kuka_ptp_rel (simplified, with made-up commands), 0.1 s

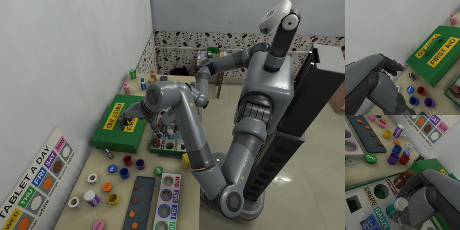R joints 61 16 -73 113 33 -78 59, 404 207 76, -3 2 -100, 70 71 -1, 24, tips 17 25 123, 25 66 124, 6 66 124, -13 42 57. L joints 2 71 35 134 78 -100 33, 440 378 298, 0 0 -100, -100 0 0, 96, tips 17 13 122, 29 -106 123, 6 -107 125, -18 -107 121. Torso joints 582. Base. Camera 147 749 833, 28 -63 -73, -92 -39 -2

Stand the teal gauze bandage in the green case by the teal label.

R: GRIP(9.6)
R: SET_thumb({thumb_x -0.4, thumb_y -1.5, thumb_z 0.4})
R: SET_index({index_x 0.0, index_y 1.1, index_z 0.0})
R: SET_middle({middle_x 0.0, middle_y 1.1, middle_z 0.4})
